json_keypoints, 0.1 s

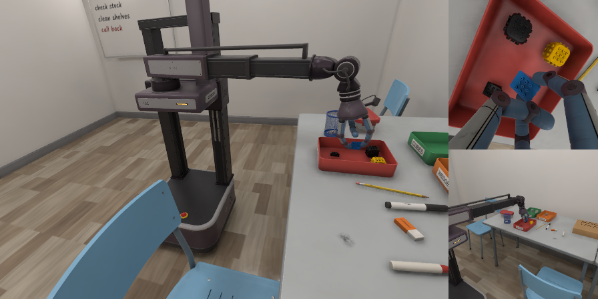R 266 833 73, 10 24 -96, 99 -1 10, 33, tips 0 29 102, 20 12 148, -20 9 148. Camera 1057 650 455, -83 -31 -47, -31 95 -8
{"arm": {"points": [253.4, 803.4, 188.7, 239.3, 832.9, 70.2, 292.1, 832.2, 75.7], "thumb": [0.0, 28.5, 102.5], "index": [19.7, 11.5, 147.9], "middle": [-20.3, 9.0, 147.9]}}

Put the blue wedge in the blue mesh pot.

{"arm": {"points": [221.9, 782.9, 194.7, 223.2, 824.8, 80.7, 259.9, 829.4, 89.1], "thumb": [0.0, 28.4, 102.5], "index": [1.6, 9.9, 140.9], "middle": [-2.3, 7.0, 140.9]}}
